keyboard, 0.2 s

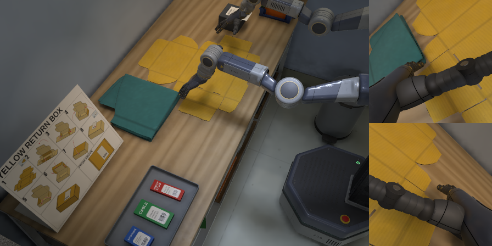R 237 1144 1413, 21 97 -11, -87 24 43, 96, tips 122 1 32, 25 137 105, 4 153 102, -16 138 105, -33 115 95. L 69 1130 1012, 34 93 -16, 84 -37 -39, 96, tips 122 -1 31, 25 -136 105, 4 -153 102, -17 -137 105, -33 -114 95. Base. Camera 2008, -1 79 61, 100 1 0

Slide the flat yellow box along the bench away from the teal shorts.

R> f12 L> f12 w1
